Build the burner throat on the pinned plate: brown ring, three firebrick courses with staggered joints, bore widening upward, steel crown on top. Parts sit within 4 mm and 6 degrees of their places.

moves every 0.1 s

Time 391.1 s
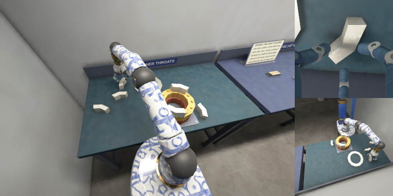C551 R451646415492599512402490517051t500467647i529517646m471517647e499580338

B500515500
B500507500
hold
hold
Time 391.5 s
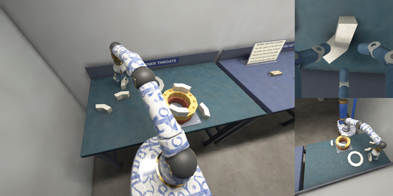C551 R451646415492599512402490517051t500467647i529517646m471517647e497580338

R500503502
R500507503t500501500i498499501m501499500
R501514503t500504499i497499500m503497499
R501519501t500507498i493496498m508495498
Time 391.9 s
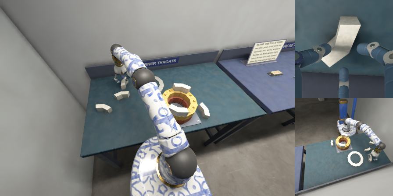C551 R451649416492599512402490517049t500468647i528516647m472516646e497582339

R500519500t500505500i497498500m503498500
R500517500t500504501i497498501m503498501
R500512500t500503501i498499501m502499501
R500508500t500499500i496498500m503498500
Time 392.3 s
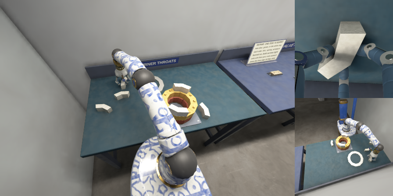C551 R451657416492599512402490517037t500474647i524514647m477513647e497583339

Rt500499500i495497500m504498500
Rt500501500i500499500m500499500
Rt500508498i495497498m506496498
Rt500514495i489493494m512493494
